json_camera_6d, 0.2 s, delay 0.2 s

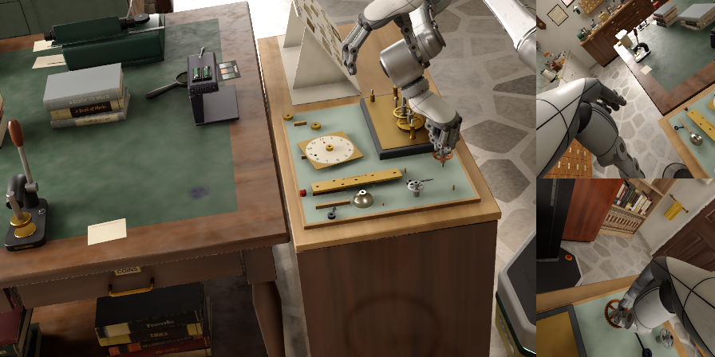R 405 -72 1845, 12 79 60, 70 36 -61, 1, tips 16 37 134, 17 61 135, 7 48 68, -11 45 61. L 214 -224 1475, 13 79 60, 99 -15 -1, 104, tips 9 10 133, 25 -112 135, 6 -113 135, -11 -113 131. Base. Camera 1172, -13 -79 -60
{"right": {"position": [0.405, -0.072, 1.845], "rotation": [0.701, -0.498, 0.511, 0.703, 0.360, -0.614], "gripper": 0.001, "thumb": [0.016, 0.037, 0.134], "index": [0.017, 0.061, 0.135], "middle": [0.007, 0.048, 0.068], "ring": [-0.011, 0.045, 0.061]}, "left": {"position": [0.214, -0.224, 1.475], "rotation": [-0.080, -0.598, 0.798, 0.988, -0.151, -0.014], "gripper": 0.104, "thumb": [0.009, 0.010, 0.133], "index": [0.025, -0.112, 0.135], "middle": [0.006, -0.113, 0.135], "ring": [-0.011, -0.113, 0.131]}, "base": [0.000, 0.000, 0.000]}

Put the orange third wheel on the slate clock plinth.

{"right": {"position": [0.380, -0.136, 1.863], "rotation": [0.829, -0.417, 0.372, 0.544, 0.446, -0.711], "gripper": 0.000, "thumb": [0.016, 0.046, 0.132], "index": [0.019, 0.053, 0.133], "middle": [0.007, 0.048, 0.068], "ring": [-0.011, 0.047, 0.060]}, "left": {"position": [0.214, -0.225, 1.476], "rotation": [-0.080, -0.597, 0.798, 0.989, -0.150, -0.014], "gripper": 0.104, "thumb": [0.009, 0.010, 0.133], "index": [0.025, -0.112, 0.135], "middle": [0.006, -0.113, 0.135], "ring": [-0.011, -0.113, 0.131]}, "base": [0.000, 0.000, 0.000]}
